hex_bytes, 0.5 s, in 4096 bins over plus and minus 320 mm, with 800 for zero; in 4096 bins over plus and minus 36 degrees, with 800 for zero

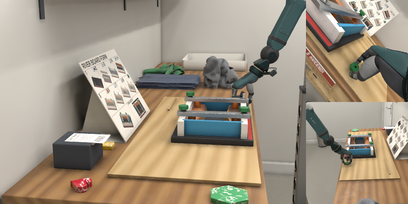R 366 434 1782, 0 100 0, -100 0 -5, 16, tips 15 26 124, 15 69 125, 7 44 70. Base. Camera 462, 0 23 97, 100 1 0

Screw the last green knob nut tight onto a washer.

85C81363C7FA8027A2FE48018087FF8007F87FE8018007E6800800800
